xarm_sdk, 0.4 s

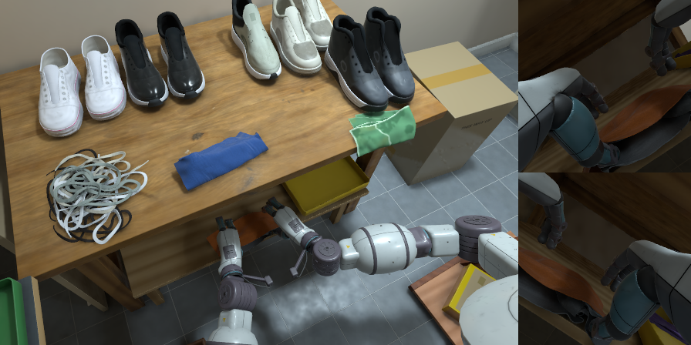R 803 54 406, 61 10 -79, 78 12 62, 62, tips 21 14 153, 30 96 154, 6 96 155. L 811 217 407, 60 -10 -79, -78 13 -61, 61, tips 21 -15 153, 30 -96 154, 5 -96 154. Base. Camera 342 345 1495, 50 -25 -83, -43 -90 1
right.set_servo_cartesian([803.2, 54.2, 406.4, 142.0, -0.2, 99.2])
right.set_gripper_position(441)
right.move_thumb(21.0, 14.1, 152.7)
right.move_index(30.0, 96.4, 154.4)
right.move_middle(5.9, 96.0, 154.6)
left.set_servo_cartesian([811.0, 216.8, 406.7, -142.6, 0.1, -99.3])
left.set_gripper_position(434)
left.move_thumb(21.2, -15.0, 153.1)
left.move_index(29.8, -96.3, 154.3)
left.move_middle(5.4, -96.1, 154.5)
base.move(0.0, 0.0, 0.0)

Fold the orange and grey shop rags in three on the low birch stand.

right.set_servo_cartesian([791.4, 60.3, 406.9, 142.9, 0.0, 101.4])
right.set_gripper_position(446)
right.move_thumb(22.0, 14.1, 153.5)
right.move_index(30.1, 96.5, 154.4)
right.move_middle(5.9, 96.2, 154.6)
left.set_servo_cartesian([795.8, 217.6, 407.9, -143.1, 0.0, -101.5])
left.move_thumb(21.2, -15.7, 153.1)
left.move_index(29.7, -96.3, 154.2)
left.move_middle(5.5, -96.2, 154.4)
base.move(0.2, 0.0, 0.0)
